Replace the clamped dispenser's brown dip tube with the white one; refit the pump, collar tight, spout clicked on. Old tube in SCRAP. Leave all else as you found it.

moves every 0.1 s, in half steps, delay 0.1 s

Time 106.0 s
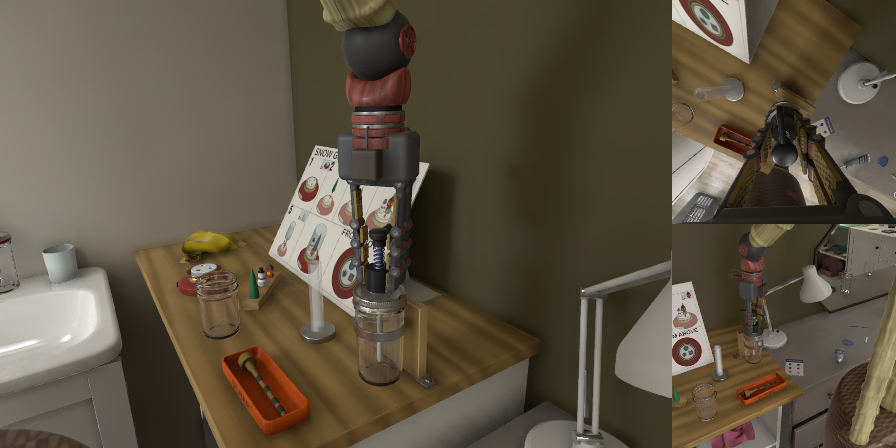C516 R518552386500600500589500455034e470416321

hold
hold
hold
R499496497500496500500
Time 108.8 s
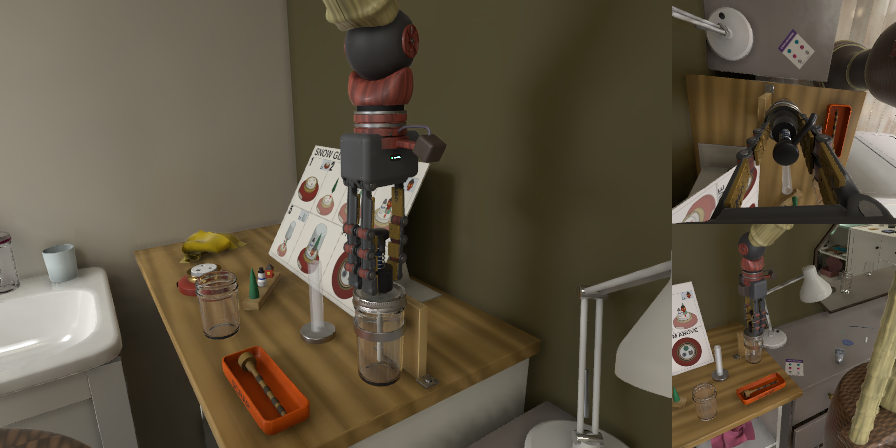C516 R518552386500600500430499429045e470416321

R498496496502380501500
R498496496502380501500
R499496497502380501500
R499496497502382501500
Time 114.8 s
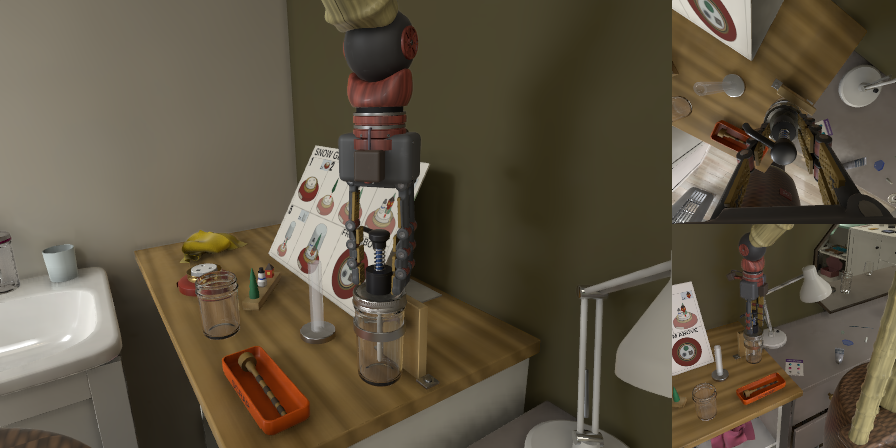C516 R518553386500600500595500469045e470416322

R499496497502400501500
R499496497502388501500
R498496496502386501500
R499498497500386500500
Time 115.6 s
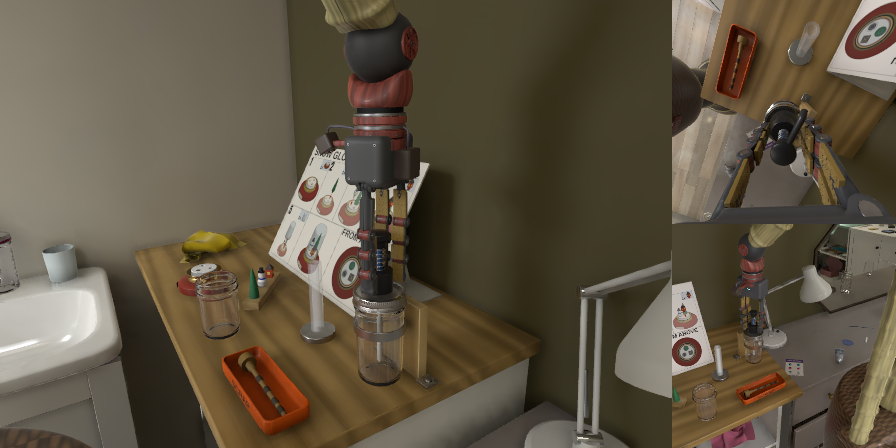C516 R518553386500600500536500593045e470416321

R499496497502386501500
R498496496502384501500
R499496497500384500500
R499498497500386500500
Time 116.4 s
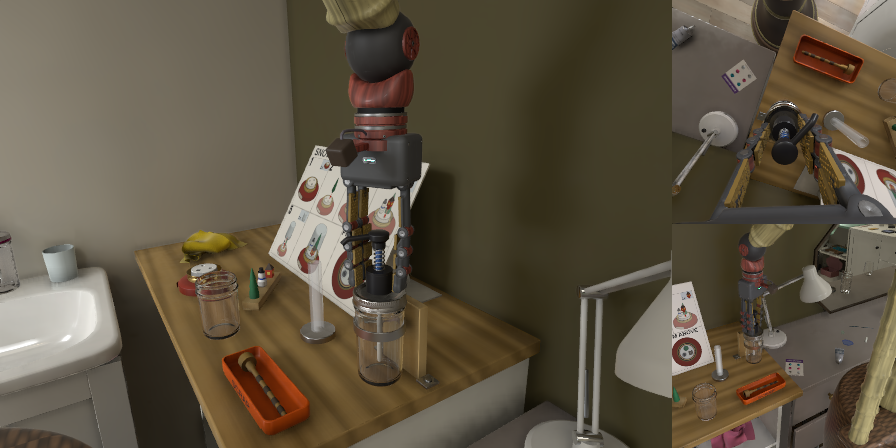C516 R518553386499600500415500552045e470416322

R499496497500486500500
hold
R499496497500500500460
R499496497500500500460
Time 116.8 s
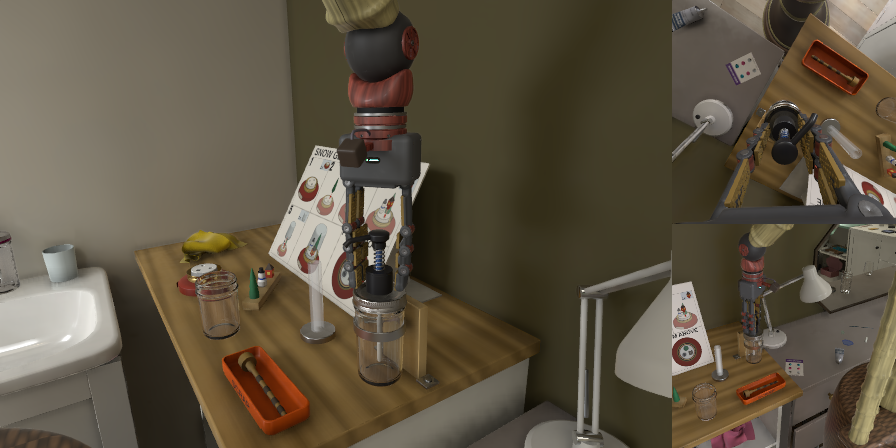C516 R518553386500600500409500542045e470416321

R498496496500500500460
hold
hold
R499496497500500500460
R499498497500500500462
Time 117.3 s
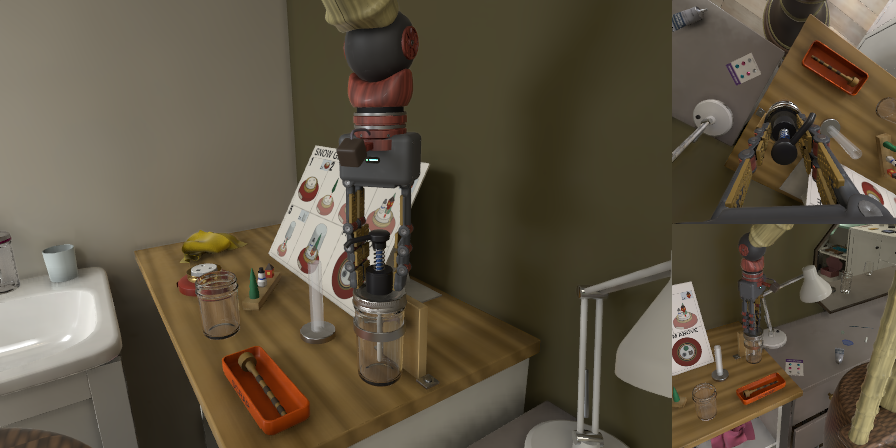C516 R518552386500600500409500542035e470416321

hold
hold
Re508494510
hold
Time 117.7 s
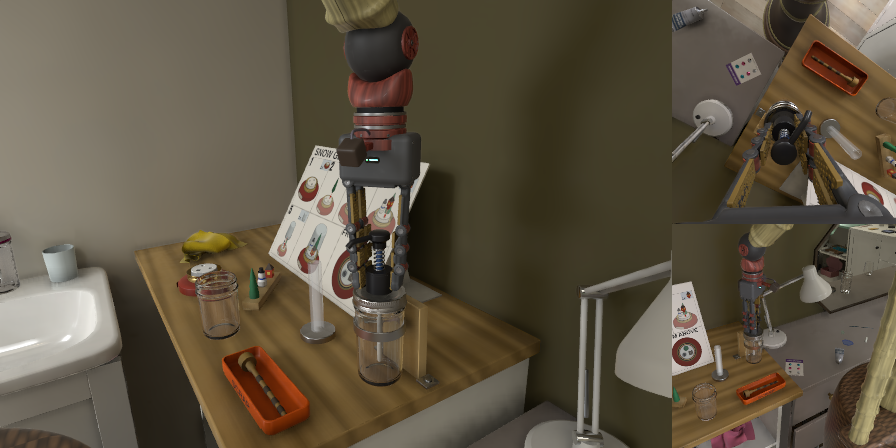C516 R518552386500600500409500542034e470416322

hold
hold
hold
R499498497500538500500
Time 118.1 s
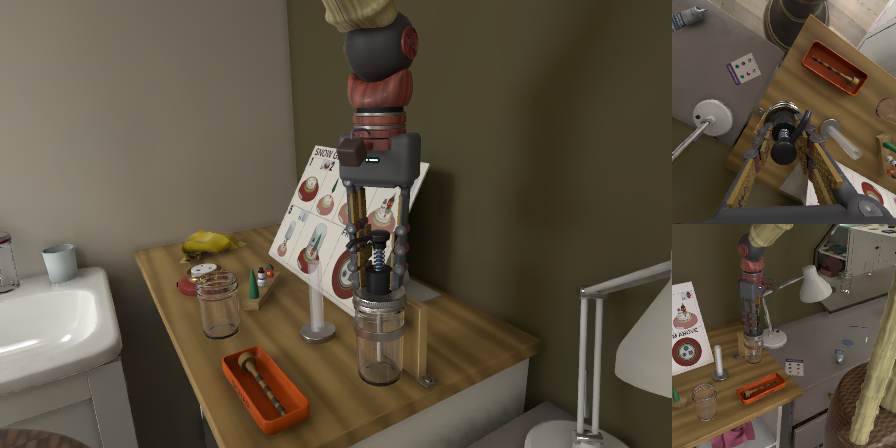C516 R518552386500600500409500542033e470415322

R499498497500574500500
R499498497501594498500
R499498497498590499500
R501498498498586499500
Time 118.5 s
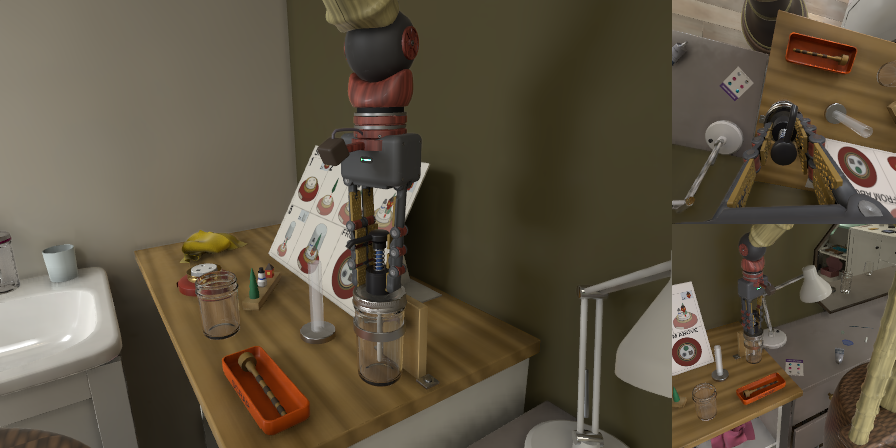C516 R518553386499600500433499574033e470415322

R501498498498580499500
R501498498498570499500
R501498498498564499500
R501498498498554499500
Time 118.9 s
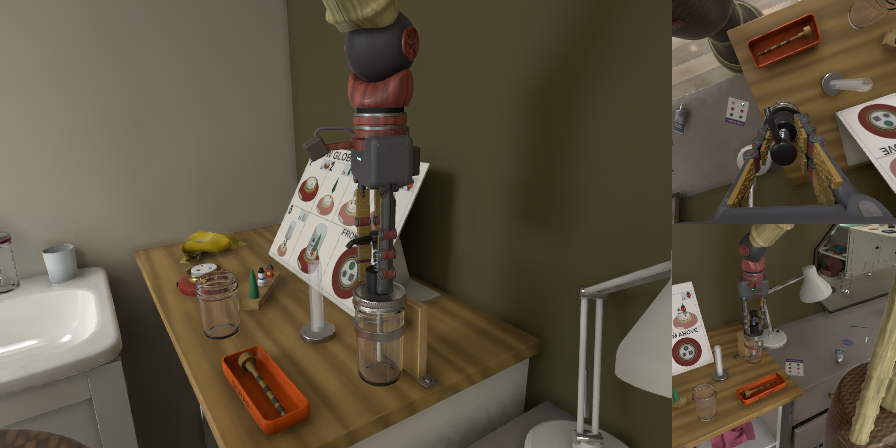C516 R518553386499600501485499599033e470415322

R499496497498546499500
R498496496498534499500
R499496497500524500500
R501496498500514500500
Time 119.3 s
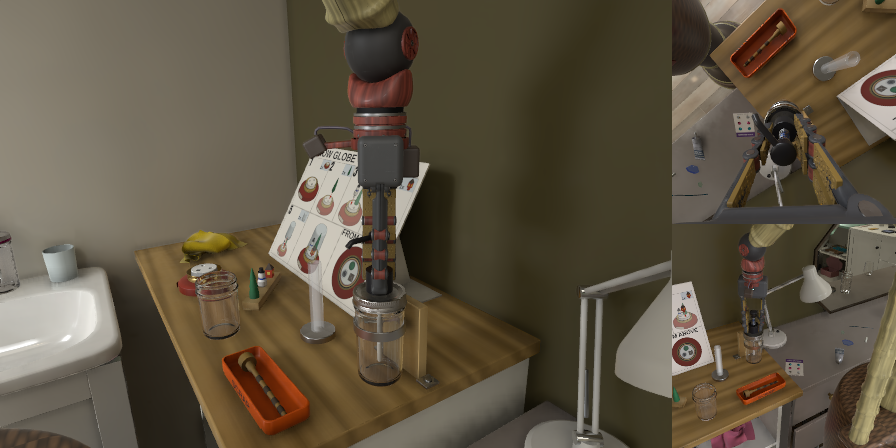C516 R518553386500600500509500600033e470415322

hold
hold
R501496498499506497515
hold
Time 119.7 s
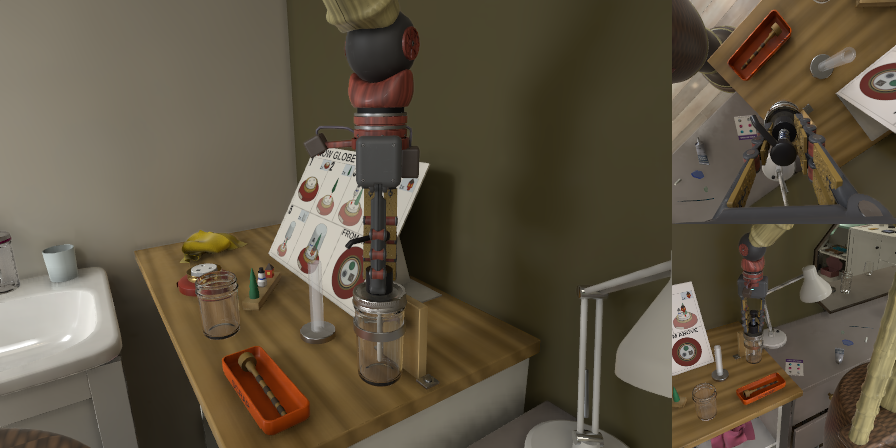C516 R518553386499600500514500599033e470415322

hold
hold
R499498497500502500500
hold
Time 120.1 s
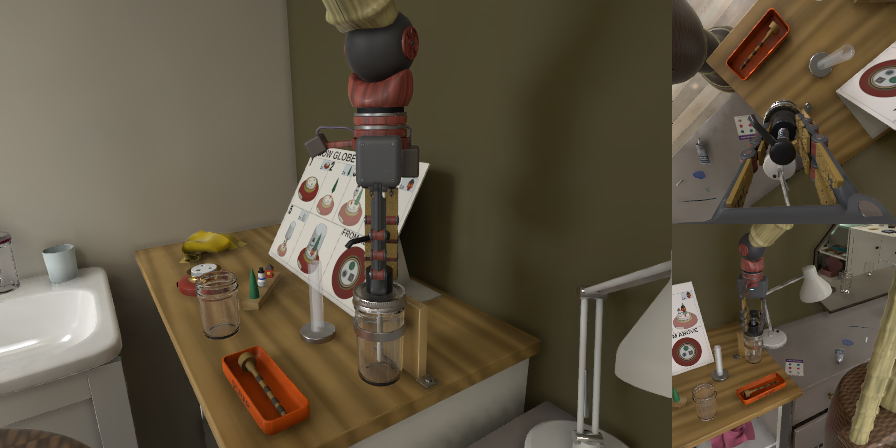C516 R518553386500600500515500599042e470415322

R498494496500500500515
R498480496
R499460497
R499426497
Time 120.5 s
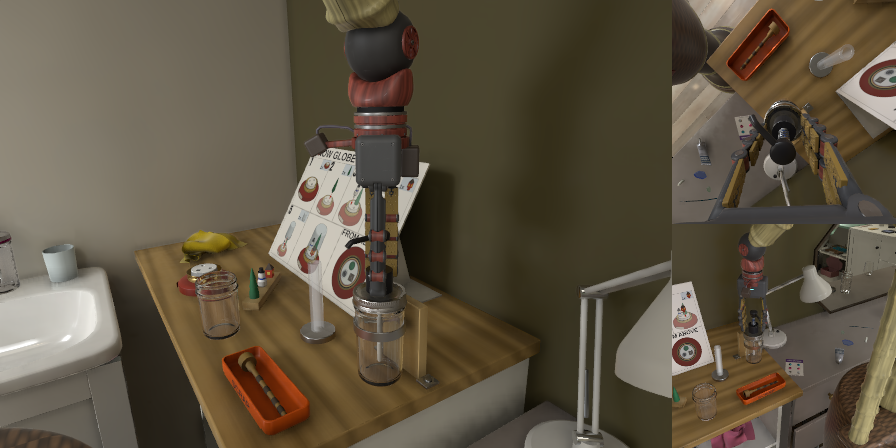C516 R518551386500600500516500599062e469414320

R499394497
R497372493
R492370487500500500540
R479398470500500500540
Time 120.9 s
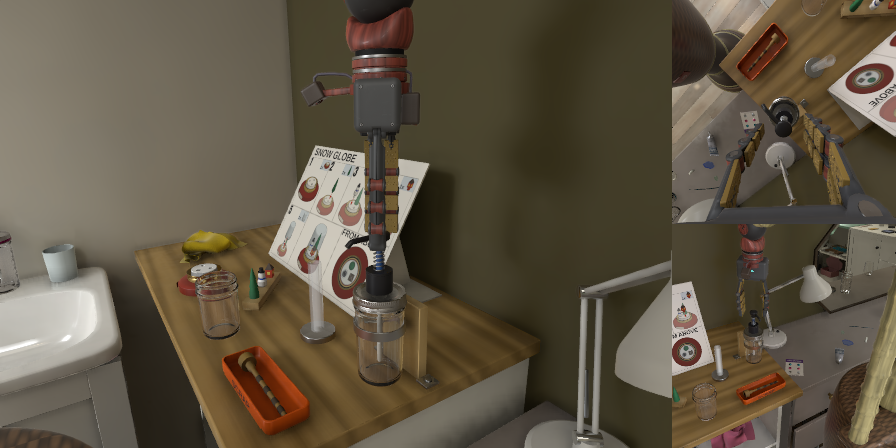C516 R518530385500600500516500599064e462408311

R469432459499500502540
R471464460499500502540
R480480473499500502540
R490492486499500502540
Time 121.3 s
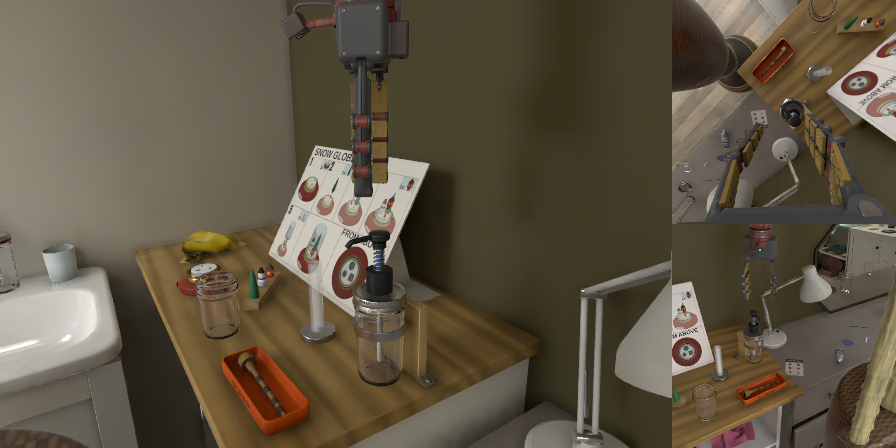C516 R513518379500600501516499599075e455404302

R496496495499500502540
R499498497500500500540
R499498494500500500536
hold
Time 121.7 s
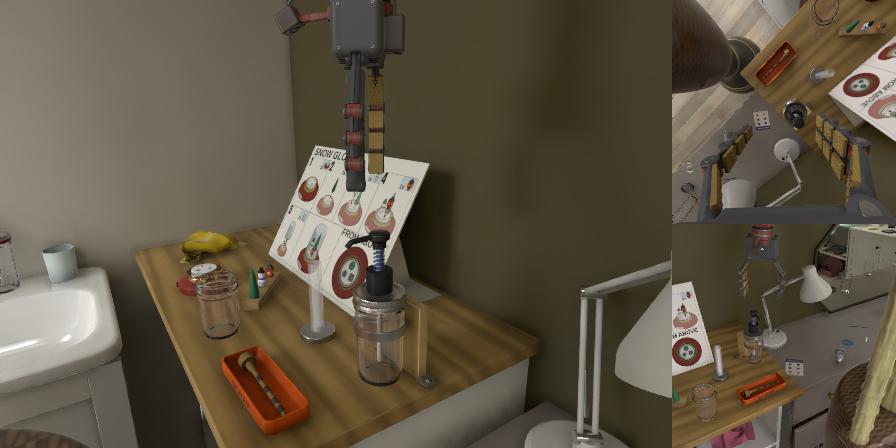C516 R512518378500600500516500599109e455404302

hold
hold
hold
hold
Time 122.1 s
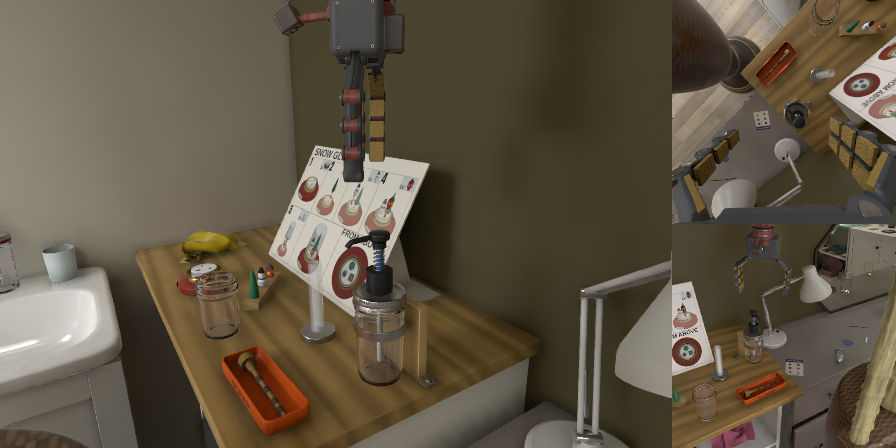C516 R512518378499600500516500599132e455404302

hold
hold
hold
hold
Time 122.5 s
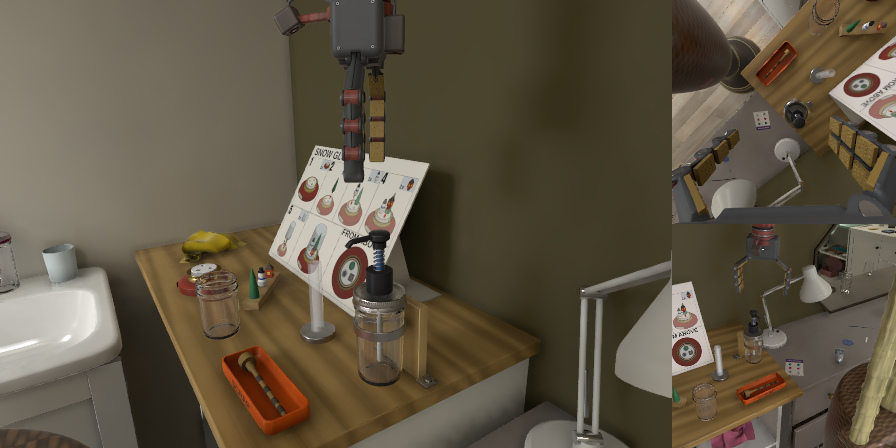C516 R512518378499600500516500599132e455404302

hold
hold
hold
hold
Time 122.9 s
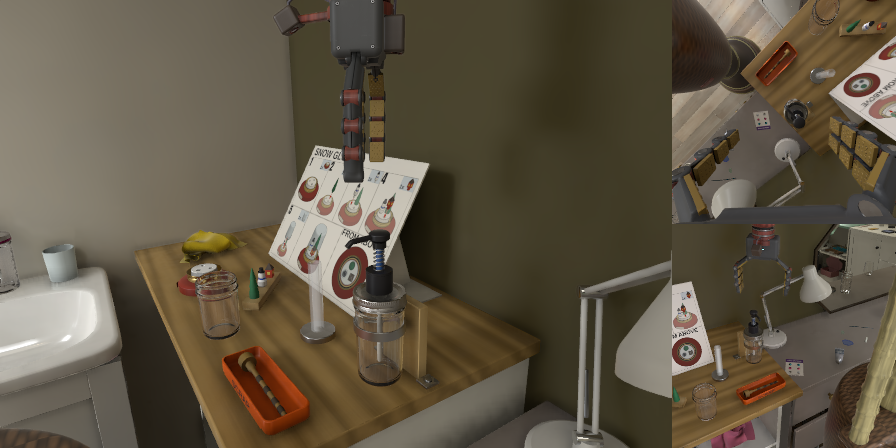C516 R512518378499600500516500599132e455404302

done
